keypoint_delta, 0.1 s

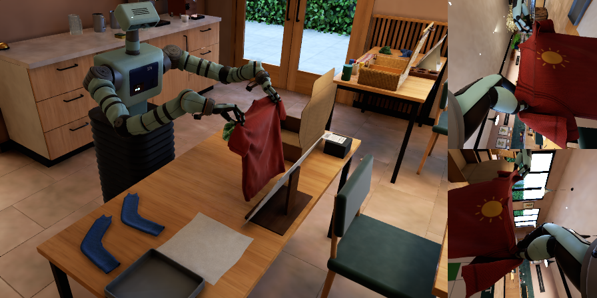R 72 583 1185, 62 66 -42, 77 -43 46, 0, tips 11 37 105, 18 43 106, 2 44 105. L 239 583 1432, 62 66 -42, 14 43 89, 0, tips 9 -38 103, 18 -39 105, 2 -43 108. Base. Camera 968, 1 50 87, 100 -2 0

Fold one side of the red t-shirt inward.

R486514509491508499498505503t507536478i497475486m502488494 L486514510495506502495506502t509467480i496524486m503517489 B500500500
